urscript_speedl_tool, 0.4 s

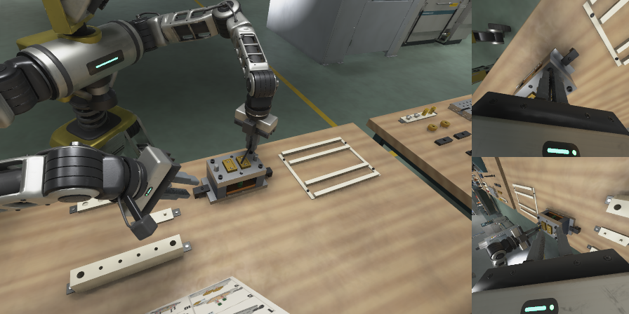R -66 393 306, 58 67 46, -52 75 -42, 24. L 87 498 559, 1 100 3, 83 1 -56, 8. Base. Camera 627, 5 70 71, 100 -8 0

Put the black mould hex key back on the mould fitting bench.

speedl(in_tool([-0.051, -0.054, 0.106, 0.40, 0.01, -0.03]), a=5) # right
rq_move(200) # right
speedl(in_tool([-0.001, 0.001, 0.000, 0.02, 0.00, -0.56]), a=5) # left
rq_move(255) # left
set_base([0.000, 0.000, 0.000])
